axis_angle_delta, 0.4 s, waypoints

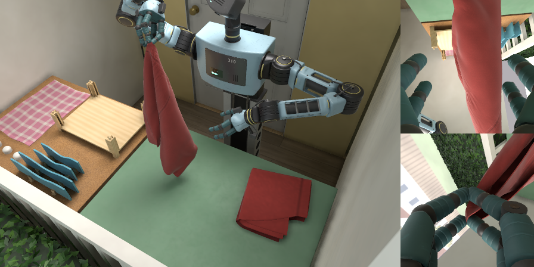R 427 -130 691, 79 23 -57, -61 32 -72, 0, tips 19 -3 131, 19 6 132, -19 7 130, -19 -8 130. L 373 111 351, 13 -81 -57, 99 6 14, 89, tips 19 53 131, 19 -53 131, -19 -53 131, -19 53 131. Base. Camera 1150 541 1282, -56 -38 -74, -51 86 -6

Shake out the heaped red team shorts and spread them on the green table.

right position: 0.8 -0.1 0.1; rotation: 0.79 0.22 -0.57 17.7; thumb: 0.0 2.4 -1.6; index: 0.0 -3.7 -2.7; middle: 0.0 -3.0 -2.2; ring: 0.0 3.1 -2.2
left position: 0.0 0.0 0.0; gripper: 8.9; thumb: 0.0 0.0 0.0; index: 0.0 0.0 0.0; middle: 0.0 0.0 0.0; ring: 0.0 0.0 0.0
base: 0.0 0.0 0.0
